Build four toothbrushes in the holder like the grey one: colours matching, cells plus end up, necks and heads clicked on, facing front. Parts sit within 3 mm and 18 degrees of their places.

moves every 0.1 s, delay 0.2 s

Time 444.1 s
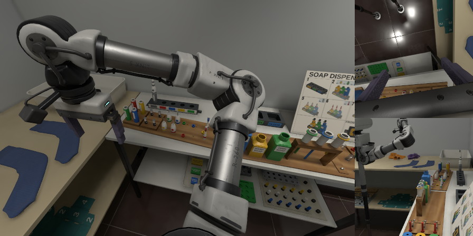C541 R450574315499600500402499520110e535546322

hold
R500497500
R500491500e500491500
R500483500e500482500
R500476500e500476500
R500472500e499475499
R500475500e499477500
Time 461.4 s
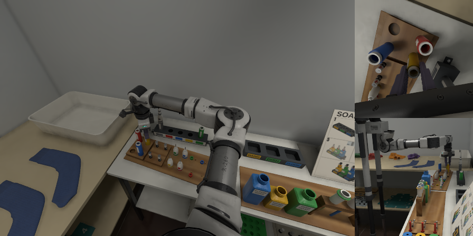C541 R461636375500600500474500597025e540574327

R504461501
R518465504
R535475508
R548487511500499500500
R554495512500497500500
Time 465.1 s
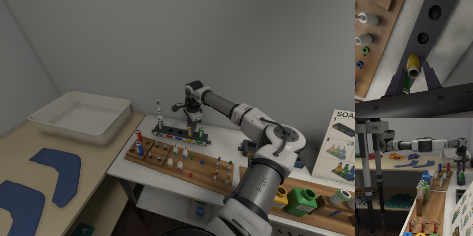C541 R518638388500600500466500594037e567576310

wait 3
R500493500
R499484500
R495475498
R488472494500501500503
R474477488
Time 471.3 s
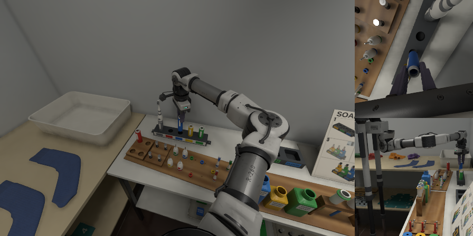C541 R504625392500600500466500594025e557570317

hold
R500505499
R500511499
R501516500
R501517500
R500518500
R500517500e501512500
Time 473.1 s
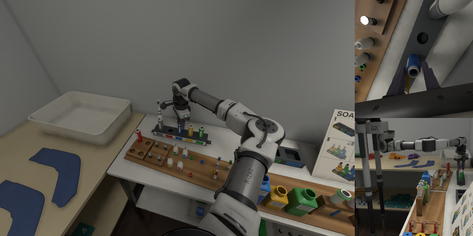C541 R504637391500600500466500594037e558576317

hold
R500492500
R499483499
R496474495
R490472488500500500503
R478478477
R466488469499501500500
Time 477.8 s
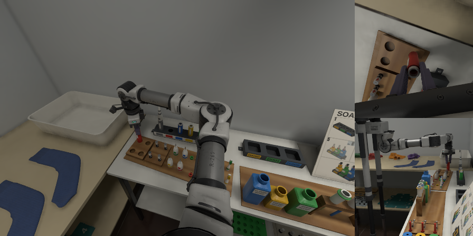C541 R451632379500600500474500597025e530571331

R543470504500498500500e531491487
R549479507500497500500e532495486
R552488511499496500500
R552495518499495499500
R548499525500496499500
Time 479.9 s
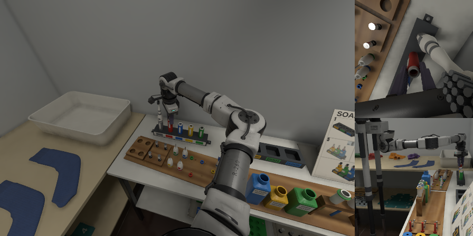C541 R490634395500600500466500594025e548575323

R500506500
hold
hold
R500500500500500500512
hold
hold
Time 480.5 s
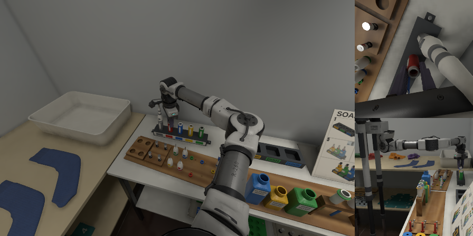C541 R490637395500600500466500594025e548576323

hold
hold
hold
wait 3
R500493500
R500485499
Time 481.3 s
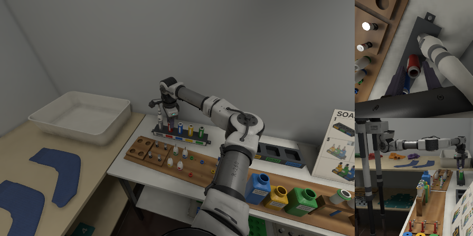C541 R490637395500600500466500594037e548576323

R502476496
R505473490499500500490
R509477475
R510487460
R501500452
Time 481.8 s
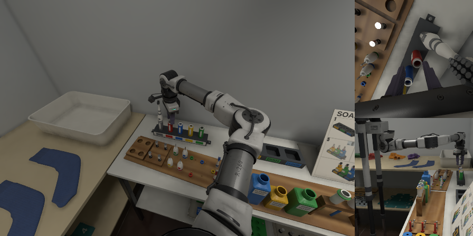C541 R492627390500600500466500594037e552571321

R490510451
R478517454
R471519459
R465519464e493511507
R462518468
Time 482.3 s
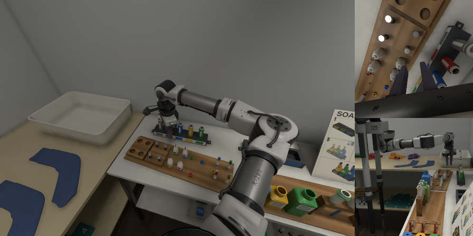C541 R486631367500600501466499594027e561571314

R464517473
R469514479
R478510486
R486507492
R494504496
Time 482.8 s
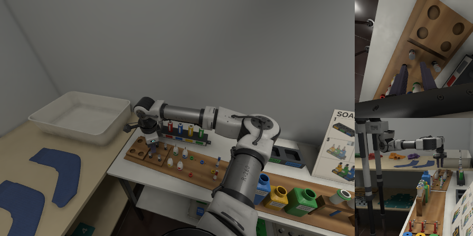C541 R470639354501600501466499594027e554575320

R498502499
hold
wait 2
R500504502
R500509503
R500511502
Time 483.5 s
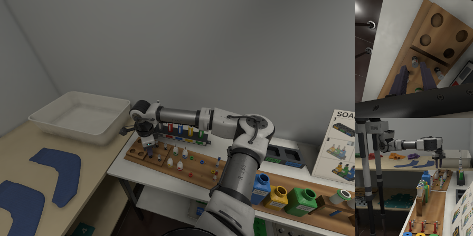C541 R468640354500600501466500594027e553576320

R500509501
hold
hold
R500500500
R500500500500500500473
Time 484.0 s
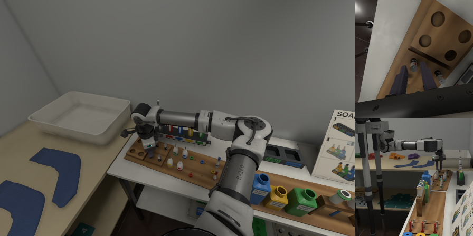C541 R468644354500600501466500594027e553578321

hold
hold
hold
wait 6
R500492500
R501483501
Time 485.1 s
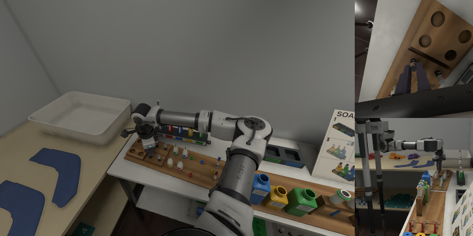C541 R468644354500600501466500594013e553578321

R509473504
R518468509
R530470514
R539475518
R545479521
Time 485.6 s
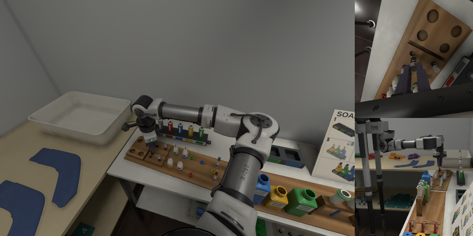C541 R473632357500600501466499594013e557571317

R546481522
R547482523
R547482523
R547482523
R547482522
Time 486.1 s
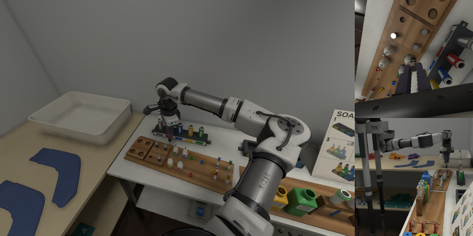C541 R499621369500600500466500594013e567567308

R548484522
R548487523
R544496521
R538504518
R526508513
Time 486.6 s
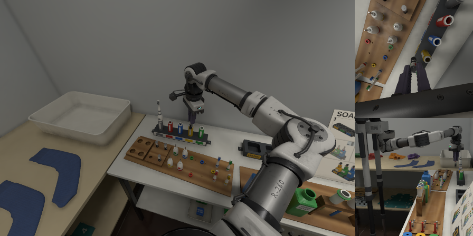C541 R523614380499600500466500594013e571565303

R516507508
R507504503
hold
hold
hold
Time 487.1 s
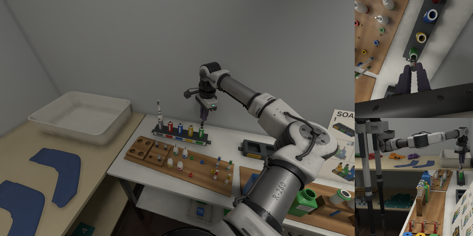C541 R531617384500600500466500594013e572567303

hold
R500504501
R500509501
R500514501
R500515500
R500516500e501512501
R500516500
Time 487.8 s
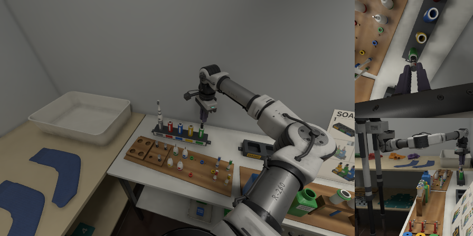C541 R531621384500600500466500594013e572569303

R500516500
R500515500
R500513500
R500510500
hold
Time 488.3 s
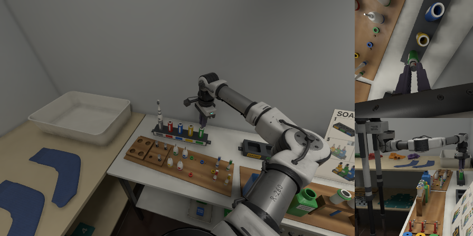C541 R531629384500600500466500594013e573574303

R500502500
hold
hold
R500500500500500500513
hold
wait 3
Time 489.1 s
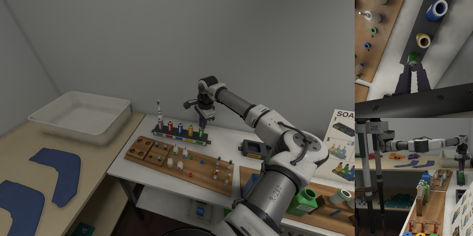C541 R531631384500600500466500594013e573575303

hold
hold
hold
hold
hold
hold
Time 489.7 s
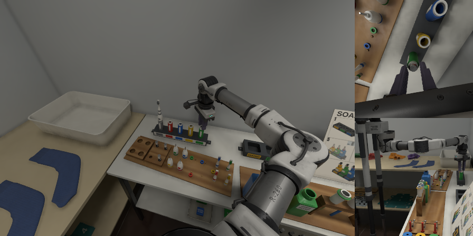C541 R531631384500600500466500594026e573575303

R500492500
R498485498
R487480490
R474482482
R462490476
R457502472
R455511470
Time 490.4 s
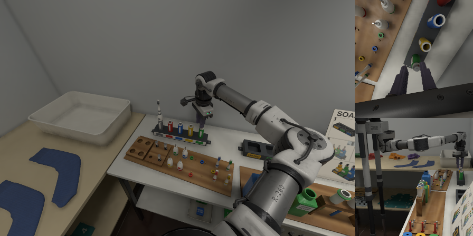C541 R524623380500600500466500594026e573570302

R456515470
R457517470
R457517471
R456517471
R457517471
